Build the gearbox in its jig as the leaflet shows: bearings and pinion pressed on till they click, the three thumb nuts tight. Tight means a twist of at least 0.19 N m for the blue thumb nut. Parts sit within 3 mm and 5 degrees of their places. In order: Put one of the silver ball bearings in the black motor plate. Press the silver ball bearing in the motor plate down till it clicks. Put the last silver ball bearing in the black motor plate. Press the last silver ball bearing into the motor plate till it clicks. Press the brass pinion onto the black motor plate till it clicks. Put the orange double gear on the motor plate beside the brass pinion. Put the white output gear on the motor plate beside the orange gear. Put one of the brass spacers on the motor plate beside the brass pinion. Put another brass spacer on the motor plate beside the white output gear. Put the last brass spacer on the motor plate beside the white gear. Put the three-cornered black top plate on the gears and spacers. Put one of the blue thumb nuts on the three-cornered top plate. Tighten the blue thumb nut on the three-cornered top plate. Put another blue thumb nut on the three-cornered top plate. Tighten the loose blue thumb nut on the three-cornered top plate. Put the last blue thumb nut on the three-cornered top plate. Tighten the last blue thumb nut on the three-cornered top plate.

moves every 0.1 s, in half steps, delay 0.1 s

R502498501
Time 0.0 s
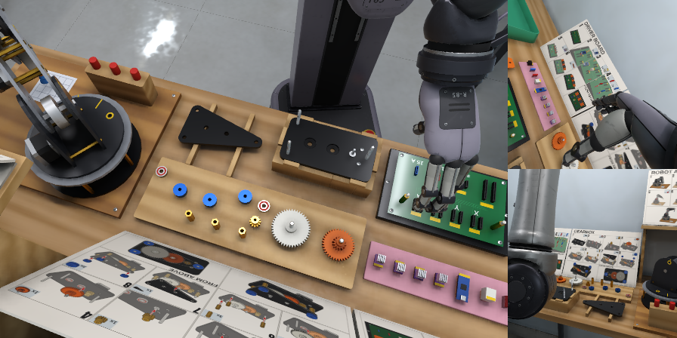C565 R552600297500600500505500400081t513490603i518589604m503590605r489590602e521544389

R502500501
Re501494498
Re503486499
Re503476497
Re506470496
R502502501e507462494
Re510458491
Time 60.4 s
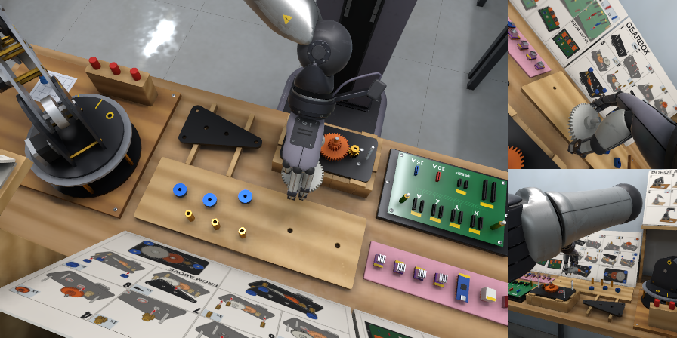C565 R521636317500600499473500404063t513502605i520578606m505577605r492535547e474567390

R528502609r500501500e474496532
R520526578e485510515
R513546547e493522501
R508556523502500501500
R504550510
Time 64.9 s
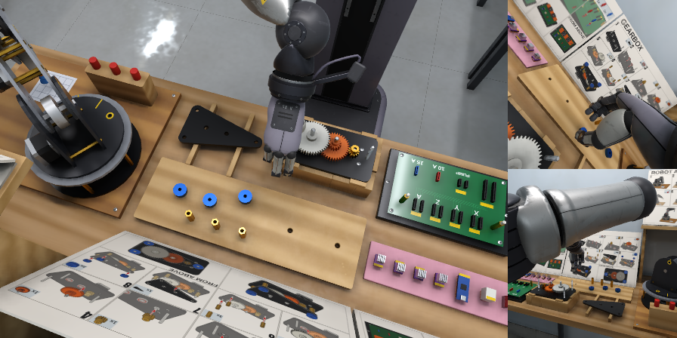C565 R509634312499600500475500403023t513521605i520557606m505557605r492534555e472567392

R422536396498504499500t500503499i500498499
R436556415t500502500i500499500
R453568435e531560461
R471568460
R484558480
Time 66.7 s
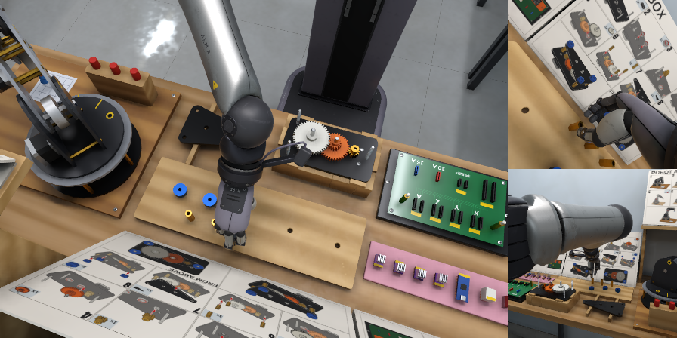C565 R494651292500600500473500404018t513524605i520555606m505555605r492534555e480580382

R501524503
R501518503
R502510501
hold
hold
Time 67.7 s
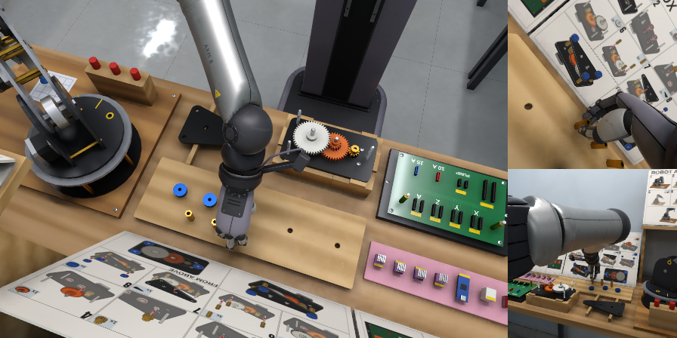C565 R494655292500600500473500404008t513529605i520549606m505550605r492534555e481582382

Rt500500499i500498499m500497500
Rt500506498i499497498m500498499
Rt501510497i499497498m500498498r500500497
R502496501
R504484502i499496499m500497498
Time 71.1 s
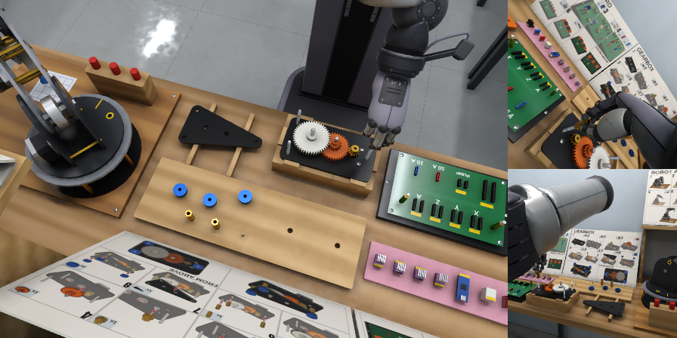C565 R551634326500600497473497404004t513531605i520546606m505549605r492535549e492563377

R501510503
R502510501
hold
R502504501
hold
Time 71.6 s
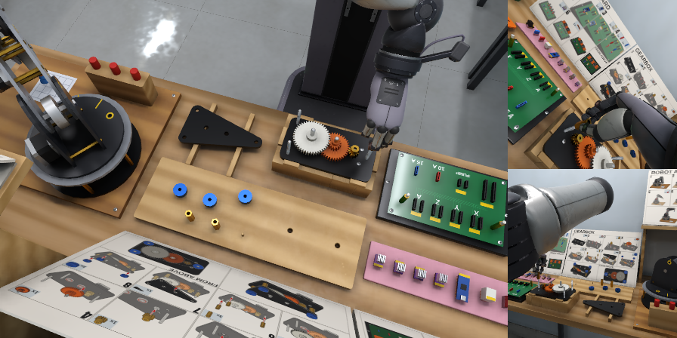C565 R551636327500600495473495404004t513531605i520546606m505549605r492535549e492564377

hold
hold
R502514501
R502528501
R502542501t499507497r500501499
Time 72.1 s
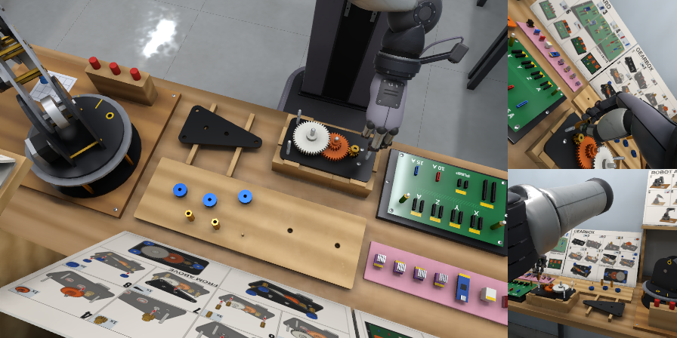C565 R551638327500600495473495404004t513531605i520546606m505549605r492535549e492565377

R502546501
R502542501
R502532501t500505499i499497499m500497499
R501520503t500502500i500499500m500499500
Rt500499500i500501500m500501500
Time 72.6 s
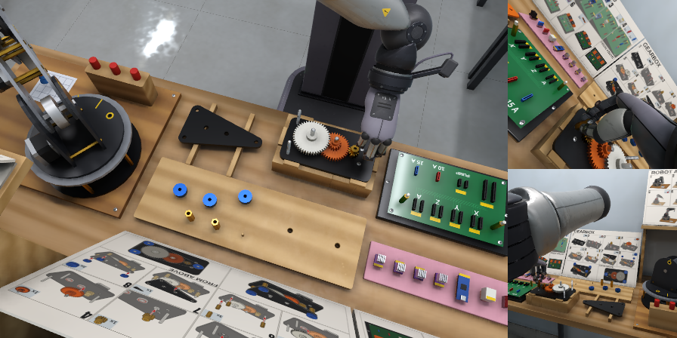C565 R551645327500600495473495404005t512530605i520547606m505549605r492536548e493569375

Rt501498500i500502500m500502500
Rt500497500i500504500m500504500
Rt500497500i500504500m500504500
Ri500505500r500499501
Rm500500499r500499504
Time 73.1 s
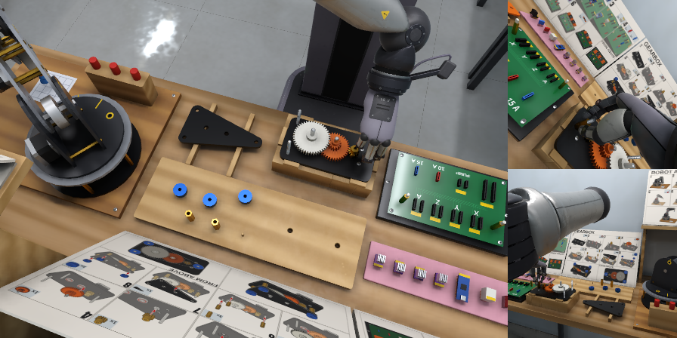C565 R551646327500600495473495404013t513527605i521551606m505553605r492536548e493569375

Rm500499500r500498505
Ri499500499r500499505
R502496501
R502484501r500500502e494498504
R500470500t500498500i500502500m500502500
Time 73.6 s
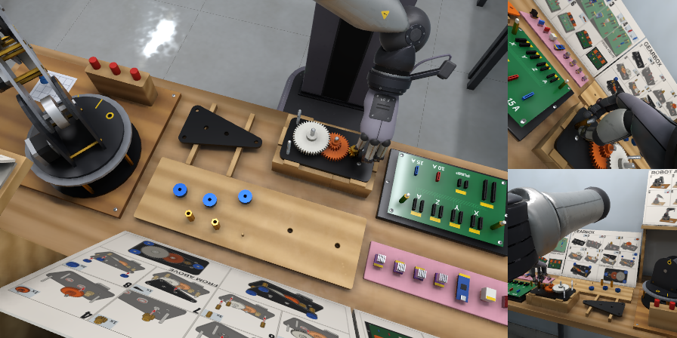C565 R551645327500600495473495404013t513526605i520553605m505552605r492534554e493569375

R491460496r500500501
R476456490t500498500
R451466477
R423480466502500501500
R397490455
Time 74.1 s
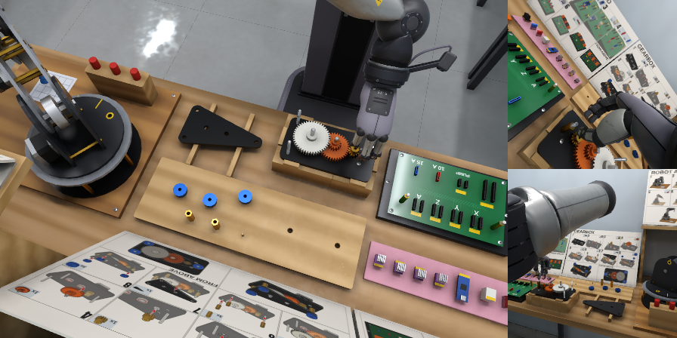C565 R545639324500600495473495404018t512524605i520554605m505554605r492534555e488565379

R383496449503500499500e439504542
R373498445503500499500e441508543
R370498444e446510542
R368500443502500501500e457508536
R368498443502500501500e464514530
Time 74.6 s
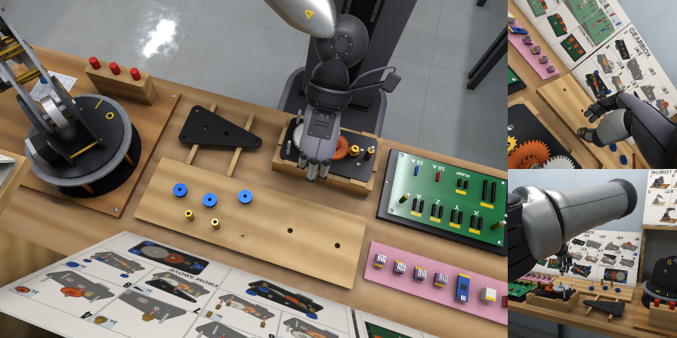C565 R520639313501600497473498404018t512524605i520555605m505554605r492534555e477566387

R368500443
R369504446502502501500
R371512446502502501500
R375520446
R392530453502500501500
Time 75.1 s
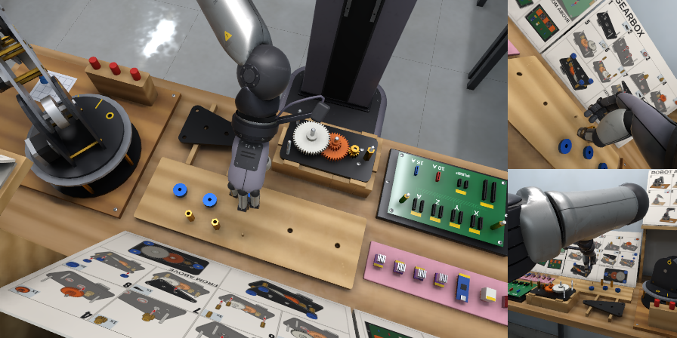C565 R495640301501600499473500404018t512524605i520555605m505554605r492534555e473570390

R412542461
R441544475
R467542486
R485528494499500502500
hold
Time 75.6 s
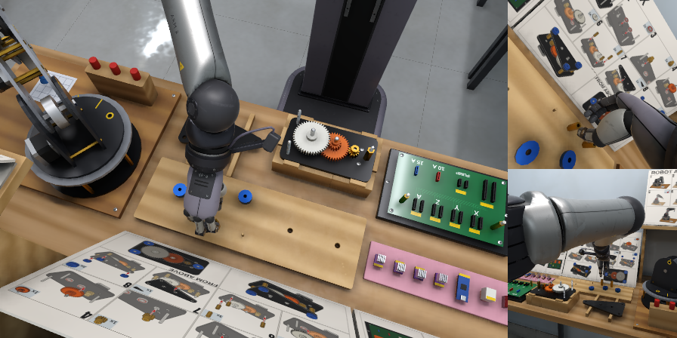C565 R482648296500600500473500404018t512524605i520555605m505554605r492534555e475576387

hold
R502500501
hold
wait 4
R502506501e497514503
R502516501e500514500
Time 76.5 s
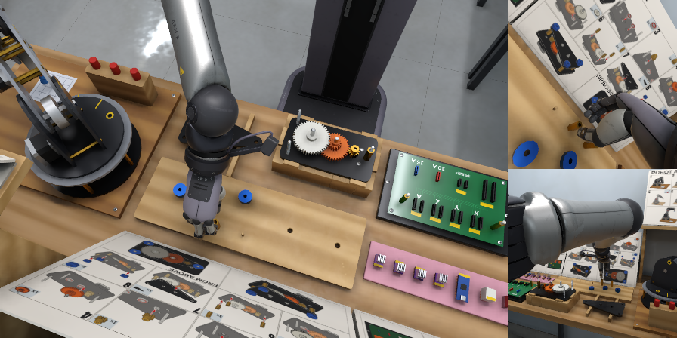C565 R482649296500600500473500404018t512524605i520555605m505554605r492534555e475577387

R501524503e502518496
R502526501
R502522501
R502518501
hold
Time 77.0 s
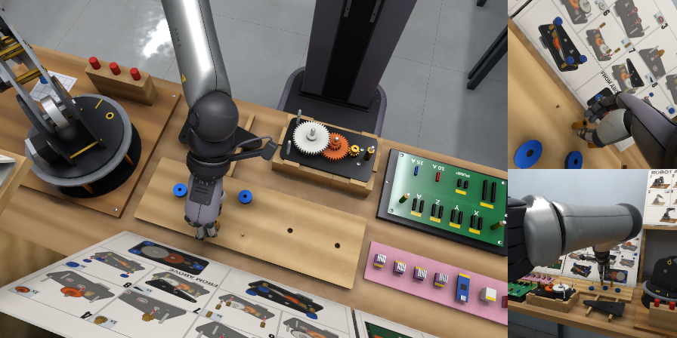C565 R482654296500600500473500404018t512524605i520555605m505554605r492534555e475580386

hold
hold
Rt500505500i500496500m500496500
Rt500506500m500495500
Rt500506500i500495500m500495500
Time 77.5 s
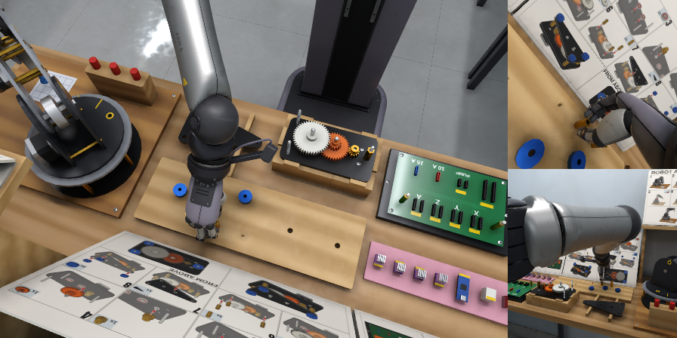C565 R482655296500600500473500404014t512526605i520553605m505553605r492534555e475580386

Rt500506500i500495500m500495500
Rt500505500i500495500m500495500
Rt500500499i500500499m500494500
Rt501505498i499498499m500499499
Rt501510497i499496499m500498498r500500498
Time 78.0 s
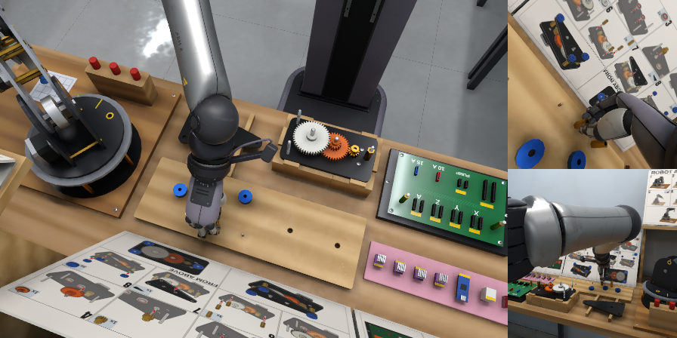C565 R482655296500600500473500404006t512529605i520549605m505546606r492534555e475580386

R502496501t501508498m500501499
R504482502m500499499r500500497
R505464504500498500500t501505499i499494498
R511440509500494500500r500500498
R520420519500488500500
